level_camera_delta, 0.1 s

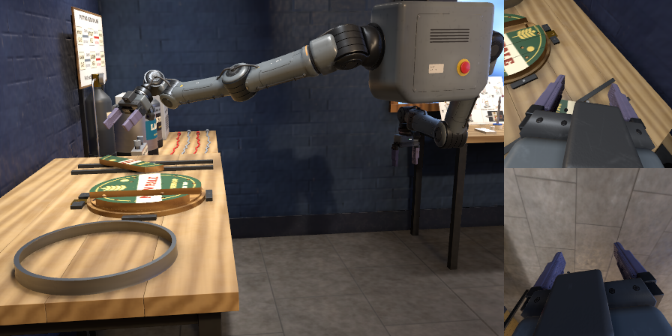R 656 494 2125, 0 100 0, 93 0 36, 94. L -437 232 1600, -48 59 -65, -81 0 59, 84. Base. Camera 1208, 0 23 97, 100 2 0

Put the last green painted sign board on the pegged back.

R500500500 L502504500500505492488 B500500500
